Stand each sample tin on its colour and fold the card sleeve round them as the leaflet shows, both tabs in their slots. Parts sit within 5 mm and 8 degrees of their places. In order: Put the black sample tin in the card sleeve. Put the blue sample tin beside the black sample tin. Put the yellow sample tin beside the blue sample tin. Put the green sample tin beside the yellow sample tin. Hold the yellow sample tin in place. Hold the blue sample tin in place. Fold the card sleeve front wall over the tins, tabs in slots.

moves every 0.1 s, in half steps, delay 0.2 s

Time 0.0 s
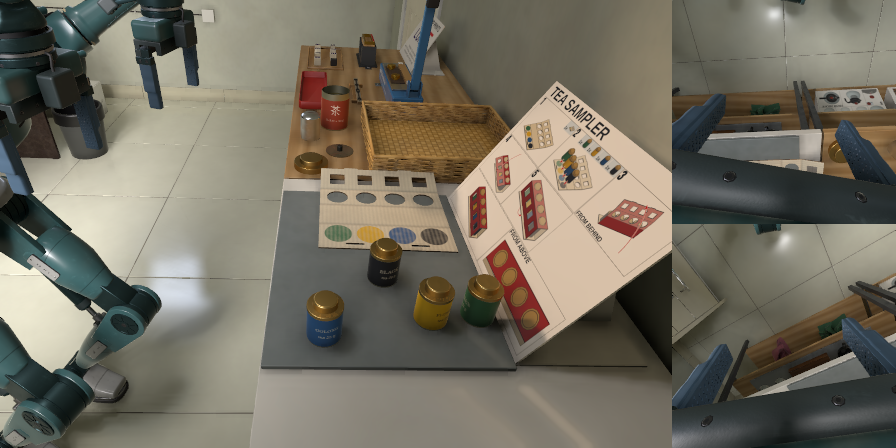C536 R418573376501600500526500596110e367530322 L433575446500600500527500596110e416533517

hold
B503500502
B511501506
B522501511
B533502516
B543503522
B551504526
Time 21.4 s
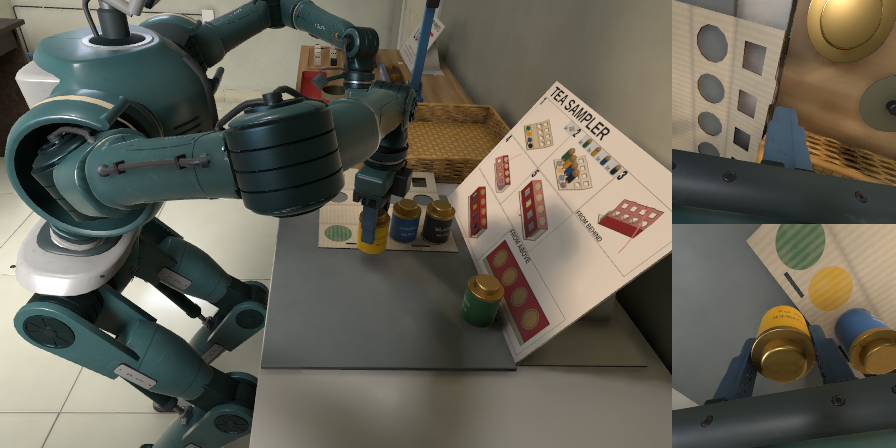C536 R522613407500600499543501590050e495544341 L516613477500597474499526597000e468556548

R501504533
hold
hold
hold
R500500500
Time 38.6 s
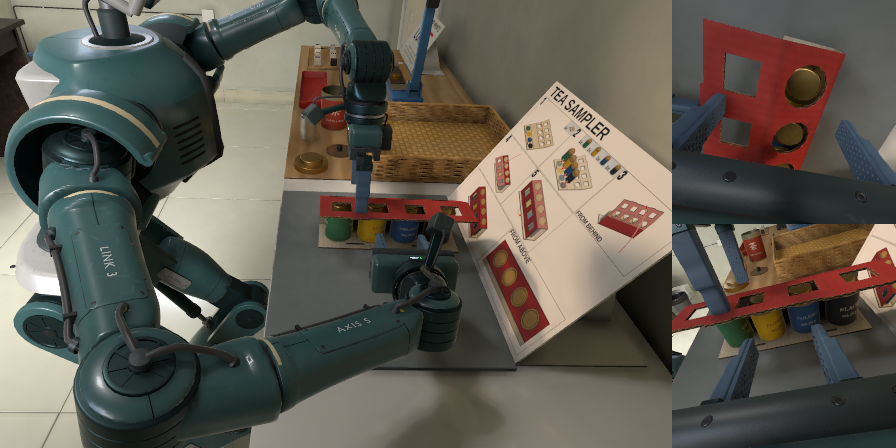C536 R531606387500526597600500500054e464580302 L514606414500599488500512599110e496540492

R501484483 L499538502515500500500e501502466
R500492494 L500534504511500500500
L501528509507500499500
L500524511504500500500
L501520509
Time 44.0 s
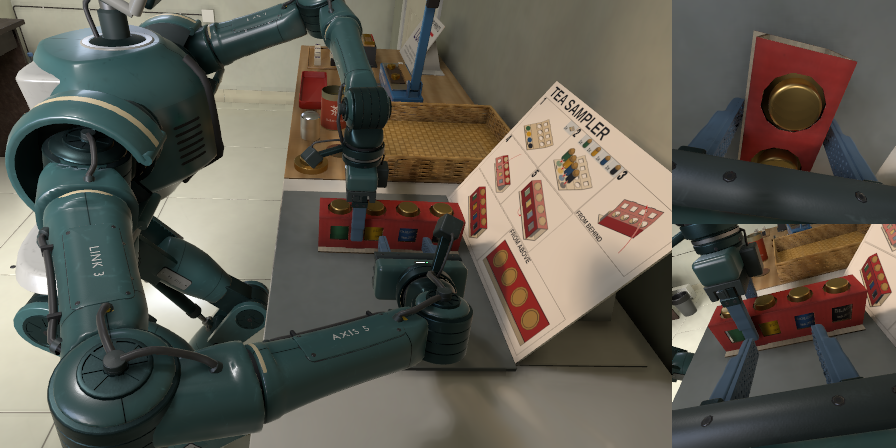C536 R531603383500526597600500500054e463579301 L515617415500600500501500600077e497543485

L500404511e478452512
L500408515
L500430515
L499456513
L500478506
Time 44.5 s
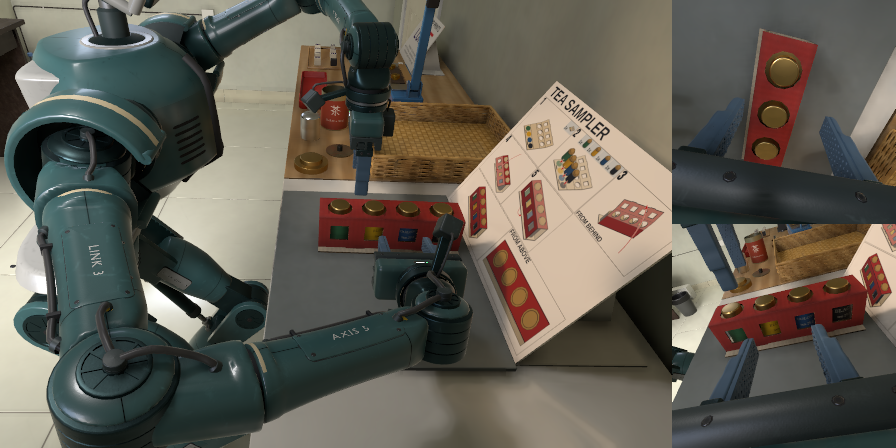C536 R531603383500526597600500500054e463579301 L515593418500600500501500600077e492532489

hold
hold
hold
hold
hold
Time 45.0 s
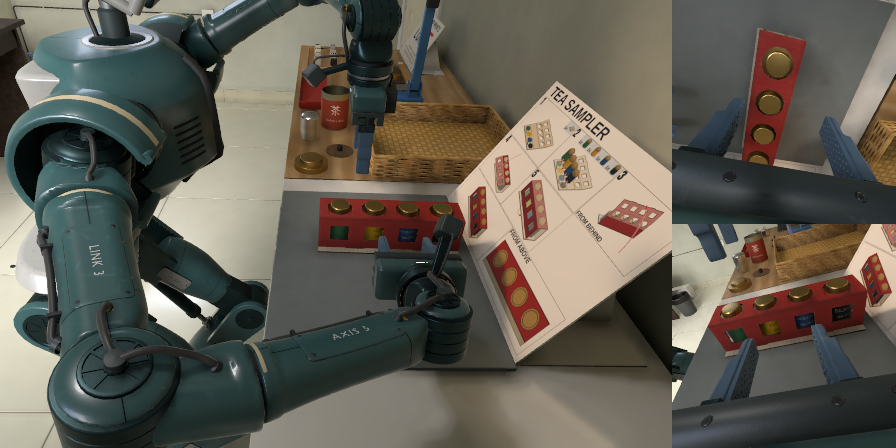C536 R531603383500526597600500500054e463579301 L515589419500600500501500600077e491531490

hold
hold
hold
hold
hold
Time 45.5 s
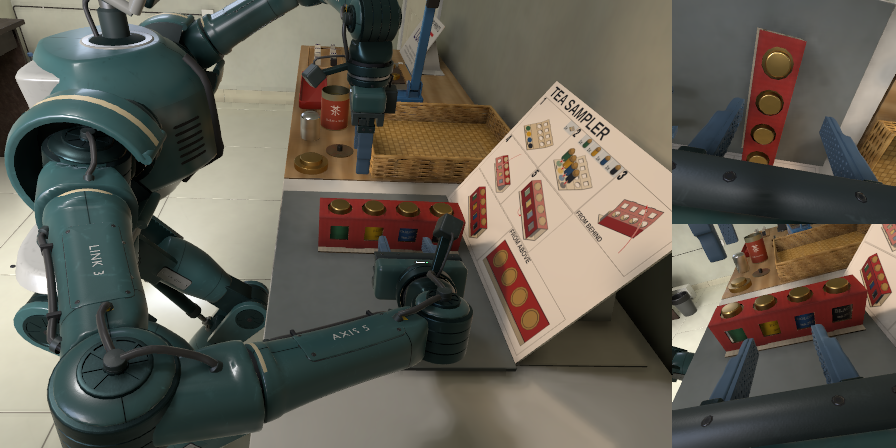C536 R531603383500526597600500500054e463579301 L515589419500600500501500600077e491531489

done
